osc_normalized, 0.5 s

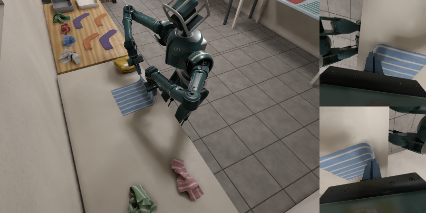R 328 -97 954, -11 44 -89, -99 1 13, 2. L 319 145 957, -12 -8 -99, 99 0 -12, 2. Base. Camera 682 944 1879, -29 -57 -77, -90 44 1

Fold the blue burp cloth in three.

[0.138, 0.001, -0.093, -0.025, 0.232, 0.003, 0.99, 0.132, -0.001, -0.086, -0.002, 0.237, 0.000, 0.90, 0.000, 0.000, 0.000]
